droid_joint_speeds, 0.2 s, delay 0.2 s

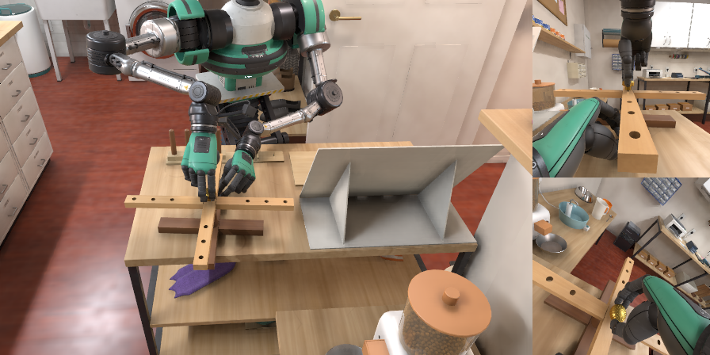R joints 111 61 -105 98 62 -71 70, 592 -333 126, -1 1 -100, 88 -47 -1, 24, tips 15 27 124, 24 66 125, 6 67 125, -10 41 57, -22 41 51. L joints 53 0 -77 81 -20 -39 108, 505 -280 37, 26 -73 -63, -89 6 -44, 5, tips 16 -37 124, 24 -57 126, 6 -57 125, -10 -40 66, -22 -39 60. Torso joints 232. Base. Camera 1340 -563 757, -71 36 -61, 43 90 3

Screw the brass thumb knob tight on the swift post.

[0.04, -0.74, -0.13, -0.88, 0.46, -0.98, 1.51, 0.90, 0.000, 0.000, 0.000, 0.000, 0.000, 0.000, 0.000, 0.000, 0.000, 0.000, 0.000, 0.000, 0.000, 0.000, 0.000, 0.04, 0.01, 0.01, 0.05, 0.05, -0.05, -0.04, 0.84, 0.000, 0.000, 0.000, 0.000, 0.000, 0.000, 0.000, 0.000, 0.000, 0.000, 0.000, 0.000, 0.000, 0.000, 0.000, -0.017, 0.000, 0.000, 0.00]
